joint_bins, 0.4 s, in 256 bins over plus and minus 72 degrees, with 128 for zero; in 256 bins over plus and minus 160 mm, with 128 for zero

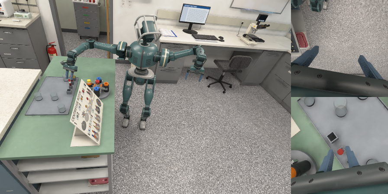R joints 84 99 -82 92 -91 67 4, 407 -612 125, 42 -8 -90, -18 -98 1, 33. L joints 11 115 4 100 117 -101 11, 335 473 284, 0 0 -100, 0 100 0, 110. Torso joints 379. Base. Camera 1545 81 1034, -76 1 -65, -10 99 13

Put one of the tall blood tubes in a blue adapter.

125 128 124 128 128 120 128 77 128 128 128 128 128 128 128 255 129 128 128 128
